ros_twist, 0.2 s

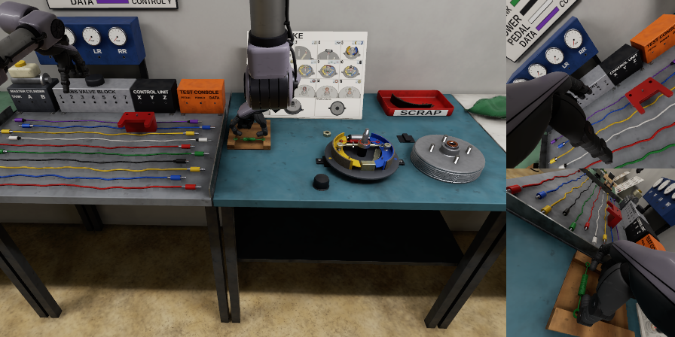R 339 -181 30, 0 1 -100, 17 99 1, 28, tips 16 16 109, 24 76 110, 5 43 74, -11 40 66, -27 38 60. L 335 328 220, 0 0 -100, -100 0 0, 96, tips 15 12 123, 26 -105 124, 5 -106 125, -16 -106 122, -40 -102 103. Base. Camera -586 -227 635, 78 3 -63, 3 -100 -1

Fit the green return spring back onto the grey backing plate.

right_twist: {linear: {x: 0.000, y: 0.000, z: -0.034}, angular: {x: 0.00, y: 0.00, z: 0.00}}
right_gripper: {position: 0.028}
right_thumb: {thumb_x: 0.000, thumb_y: 0.000, thumb_z: 0.000}
right_index: {index_x: 0.000, index_y: 0.000, index_z: 0.000}
right_middle: {middle_x: 0.000, middle_y: 0.000, middle_z: 0.000}
right_ring: {ring_x: 0.000, ring_y: 0.000, ring_z: 0.000}
right_little: {little_x: 0.000, little_y: 0.000, little_z: 0.000}
left_twist: {linear: {x: 0.000, y: 0.000, z: 0.000}, angular: {x: 0.00, y: 0.00, z: 0.00}}
left_gripper: {position: 0.096}
left_thumb: {thumb_x: 0.000, thumb_y: 0.000, thumb_z: 0.000}
left_index: {index_x: 0.000, index_y: 0.000, index_z: 0.000}
left_middle: {middle_x: 0.000, middle_y: 0.000, middle_z: 0.000}
left_ring: {ring_x: 0.000, ring_y: 0.000, ring_z: 0.000}
left_little: {little_x: 0.000, little_y: 0.000, little_z: 0.000}
cmd_vel: {linear: {x: 0.000, y: 0.000}, angular: {z: 0.00}}
